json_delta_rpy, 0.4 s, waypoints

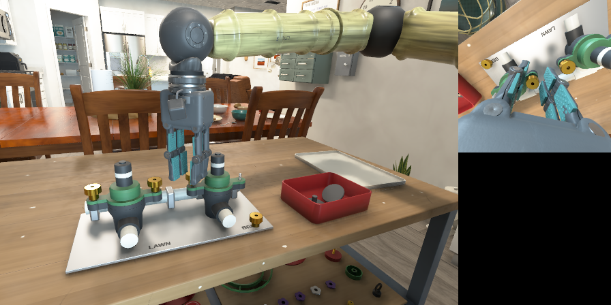R 639 232 921, 0 0 -100, 81 59 0, 31. Camera 221 424 1105, 79 -53 -31, -55 -83 4

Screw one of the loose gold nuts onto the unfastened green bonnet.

{"arm": {"position": {"x": -5.9, "y": -10.4, "z": -0.5}, "rotation": {"roll": 0.3, "pitch": 0.1, "yaw": 47.3}}}
